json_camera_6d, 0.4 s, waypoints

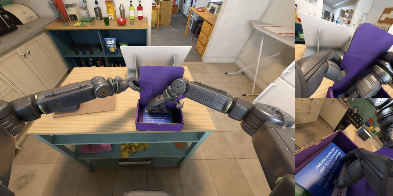R 48 76 630, -1 68 73, -100 -1 0, 57, tips 13 3 104, 17 75 105, 3 69 105, -11 70 102, -23 72 92. L -22 -45 579, 84 43 32, -12 73 -67, 0, tips 13 -37 100, 17 -50 104, 2 -49 104, -11 -49 102, -23 -49 92. Base. Head 0 47. Camera 1414, 0 -68 -73
{"right": {"position": [0.048, 0.076, 0.630], "rotation": [-0.004, 0.731, -0.683, -1.000, -0.007, -0.002], "gripper": 0.057, "thumb": [0.013, 0.003, 0.104], "index": [0.017, 0.075, 0.105], "middle": [0.003, 0.069, 0.105], "ring": [-0.011, 0.070, 0.102], "little": [-0.023, 0.072, 0.092]}, "left": {"position": [-0.022, -0.045, 0.579], "rotation": [0.526, -0.530, -0.665, -0.117, 0.730, -0.673], "gripper": 0.000, "thumb": [0.013, -0.037, 0.100], "index": [0.017, -0.050, 0.104], "middle": [0.002, -0.049, 0.104], "ring": [-0.011, -0.049, 0.102], "little": [-0.023, -0.049, 0.092]}, "base": [0.000, 0.000, 0.000], "head": [0.001, 0.819]}

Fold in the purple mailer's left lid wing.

{"right": {"position": [0.049, 0.080, 0.633], "rotation": [-0.004, 0.730, -0.684, -1.000, -0.003, 0.003], "gripper": 0.038, "thumb": [0.012, 0.012, 0.105], "index": [0.018, 0.070, 0.105], "middle": [0.003, 0.072, 0.107], "ring": [-0.011, 0.069, 0.102], "little": [-0.023, 0.072, 0.091]}, "left": {"position": [-0.018, -0.047, 0.581], "rotation": [0.526, -0.531, -0.665, -0.117, 0.729, -0.674], "gripper": 0.000, "thumb": [0.015, -0.055, 0.092], "index": [0.017, -0.033, 0.096], "middle": [0.004, -0.038, 0.099], "ring": [-0.010, -0.045, 0.100], "little": [-0.023, -0.048, 0.092]}, "base": [0.000, 0.000, 0.000], "head": [0.000, 0.819]}
